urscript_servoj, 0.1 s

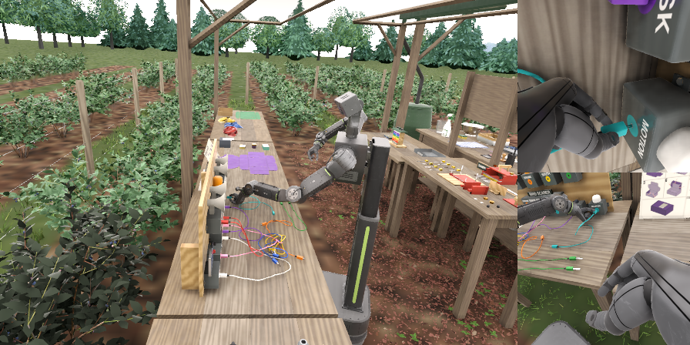R joints 31 118 -68 115 -13 54 136, 271 -374 1021, -37 66 -66, 93 33 -18, 11, tips 12 22 105, 13 56 105, 5 37 62, -8 33 56, -17 33 50. L joints 40 6 -31 54 26 -43 168, 717 76 847, 87 -47 -14, 7 -16 98, 1, tips 14 -29 104, 14 -49 105, 6 -37 53, -9 -36 47, -18 -35 42. Torso joints 761. Base. Camera 77 1874 1739, 24 -91 -35, -96 -27 5
servoj([0.5325, 2.0568, -1.1914, 2.0058, -0.2289, 0.9345, 2.3682]) # right
rq_move(219) # right
set_thumb([0.012, 0.022, 0.105]) # right
set_index([0.013, 0.056, 0.105]) # right
set_middle([0.005, 0.037, 0.062]) # right
set_ring([-0.008, 0.033, 0.056]) # right
set_little([-0.017, 0.033, 0.050]) # right
servoj([0.7067, 0.1008, -0.5473, 0.9365, 0.4532, -0.7495, 2.9389]) # left
rq_move(251) # left
set_thumb([0.014, -0.029, 0.104]) # left
set_index([0.014, -0.049, 0.105]) # left
set_middle([0.006, -0.037, 0.053]) # left
set_ring([-0.009, -0.036, 0.047]) # left
set_little([-0.018, -0.035, 0.042]) # left
set_torso([0.761])
set_base([0.000, 0.000, 0.0000])

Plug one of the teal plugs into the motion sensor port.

servoj([0.5318, 2.0559, -1.1903, 2.0052, -0.2295, 0.9343, 2.3694]) # right
set_thumb([0.013, 0.022, 0.104]) # right
set_index([0.013, 0.057, 0.105]) # right
set_middle([0.005, 0.036, 0.062]) # right
set_little([-0.018, 0.033, 0.050]) # right
servoj([0.7262, 0.0946, -0.5451, 0.9081, 0.4725, -0.7544, 2.9255]) # left
rq_move(254) # left
set_thumb([0.017, -0.053, 0.093]) # left
set_index([0.018, -0.025, 0.093]) # left
set_ring([-0.009, -0.036, 0.046]) # left
set_base([0.000, 0.000, 0.0001])
